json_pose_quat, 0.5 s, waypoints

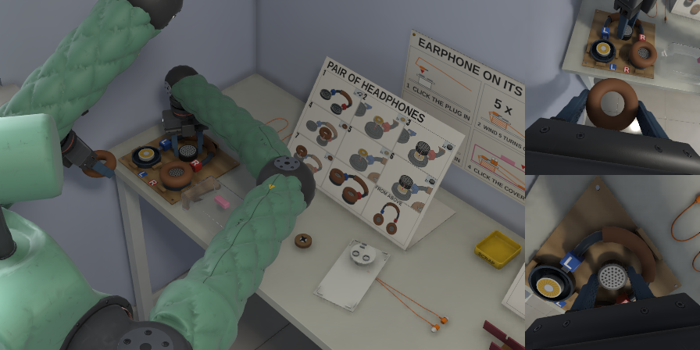R 815 330 28, 0 0 -100, 76 -65 0, 51. L 575 398 112, 55 -14 -82, -24 -97 0, 79. Camera -327 -737 1324, 60 44 -67, 59 -81 1
{"right": {"position": [0.815, 0.330, 0.028], "rotation": [0.000, 0.909, 0.418, 0.000], "gripper": 0.051}, "left": {"position": [0.575, 0.398, 0.112], "rotation": [0.038, 0.947, -0.115, 0.298], "gripper": 0.079}}

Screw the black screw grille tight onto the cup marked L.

{"right": {"position": [0.811, 0.334, 0.051], "rotation": [0.000, 0.900, 0.436, -0.001], "gripper": 0.040}, "left": {"gripper": 0.070}}
